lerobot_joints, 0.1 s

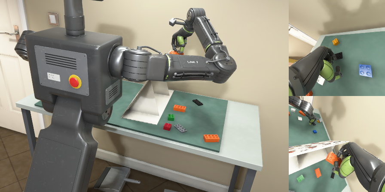R joints 78 56 -51 99 88 -83 -2, 509 -255 333, 0 0 -100, 74 67 0, 8, tips 18 31 107, 18 63 108, 7 45 62, -10 43 56, -22 41 51. L joints 45 21 -49 82 8 -97 83, 576 199 51, -1 1 -100, -67 -74 0, 11, tips 18 -28 106, 17 -66 108, 6 -43 74, -10 -41 66, -21 -39 60. Torso joints 459. Base. Camera -669 -520 693, 84 31 -45, 36 -93 4
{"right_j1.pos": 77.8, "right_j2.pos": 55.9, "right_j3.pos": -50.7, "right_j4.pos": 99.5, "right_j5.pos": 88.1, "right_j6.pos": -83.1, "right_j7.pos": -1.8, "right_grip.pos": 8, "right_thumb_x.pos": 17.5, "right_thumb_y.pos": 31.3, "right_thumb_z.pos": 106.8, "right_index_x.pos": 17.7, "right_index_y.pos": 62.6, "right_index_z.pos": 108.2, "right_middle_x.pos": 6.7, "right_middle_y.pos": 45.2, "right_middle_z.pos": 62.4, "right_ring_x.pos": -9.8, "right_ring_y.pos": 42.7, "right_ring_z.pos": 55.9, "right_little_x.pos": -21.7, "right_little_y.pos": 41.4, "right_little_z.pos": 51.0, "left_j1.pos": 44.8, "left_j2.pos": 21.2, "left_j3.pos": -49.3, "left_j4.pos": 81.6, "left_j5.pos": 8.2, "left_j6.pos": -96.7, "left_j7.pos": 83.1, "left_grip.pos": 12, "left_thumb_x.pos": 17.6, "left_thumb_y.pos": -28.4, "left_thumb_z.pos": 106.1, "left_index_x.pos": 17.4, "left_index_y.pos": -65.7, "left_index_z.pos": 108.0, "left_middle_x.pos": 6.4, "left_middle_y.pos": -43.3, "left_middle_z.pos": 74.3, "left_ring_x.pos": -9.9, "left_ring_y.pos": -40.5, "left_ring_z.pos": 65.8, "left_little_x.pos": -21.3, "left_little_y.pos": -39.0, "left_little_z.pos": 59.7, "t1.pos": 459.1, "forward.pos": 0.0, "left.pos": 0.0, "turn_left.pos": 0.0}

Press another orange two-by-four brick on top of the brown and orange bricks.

{"right_j1.pos": 77.9, "right_j2.pos": 55.8, "right_j3.pos": -50.8, "right_j4.pos": 99.6, "right_j5.pos": 88.0, "right_j6.pos": -83.2, "right_j7.pos": -1.6, "right_grip.pos": 0, "right_thumb_x.pos": 18.5, "right_thumb_y.pos": 40.1, "right_thumb_z.pos": 102.8, "right_index_x.pos": 18.8, "right_index_y.pos": 54.8, "right_index_z.pos": 104.6, "right_middle_x.pos": 6.6, "right_middle_y.pos": 45.2, "right_middle_z.pos": 62.3, "right_ring_x.pos": -10.0, "right_ring_y.pos": 43.0, "right_ring_z.pos": 56.3, "right_little_x.pos": -21.3, "right_little_y.pos": 41.2, "right_little_z.pos": 51.1, "left_j1.pos": 44.7, "left_j2.pos": 21.4, "left_j3.pos": -49.1, "left_j4.pos": 81.8, "left_j5.pos": 8.3, "left_j6.pos": -96.7, "left_j7.pos": 83.1, "left_grip.pos": 12, "left_thumb_x.pos": 17.6, "left_thumb_y.pos": -28.2, "left_thumb_z.pos": 106.1, "left_index_x.pos": 18.2, "left_index_y.pos": -65.4, "left_index_z.pos": 108.1, "left_middle_x.pos": 6.2, "left_middle_y.pos": -43.2, "left_middle_z.pos": 74.6, "left_ring_x.pos": -10.0, "left_ring_y.pos": -40.6, "left_ring_z.pos": 65.0, "left_little_x.pos": -20.7, "left_little_y.pos": -39.4, "left_little_z.pos": 58.9, "t1.pos": 459.0, "forward.pos": -15.0, "left.pos": 45.4, "turn_left.pos": 0.1}
